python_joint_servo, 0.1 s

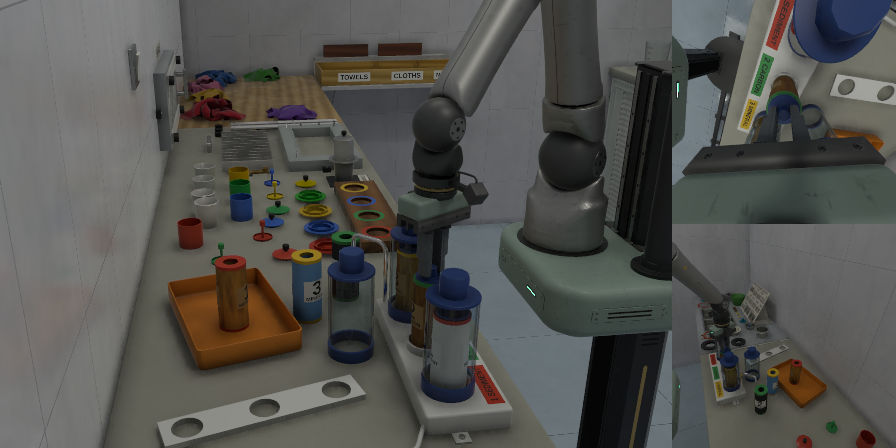R joints -38 10 -4 128 1 41 -87, 350 207 180, 0 0 -100, 87 50 0, 16. Torso joints 580. Base. Camera 635 1209 660, -12 -92 -37, -99 13 0
arm.servo_j([-0.658, 0.181, -0.076, 2.238, 0.025, 0.720, -1.525])
arm.gripper.move(0.016)
torso.move(0.580)
base.move(0.000, 0.000, 0.000)

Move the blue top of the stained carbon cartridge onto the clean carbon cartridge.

arm.servo_j([-0.659, 0.167, -0.076, 2.231, 0.020, 0.742, -1.520])
arm.gripper.move(0.008)
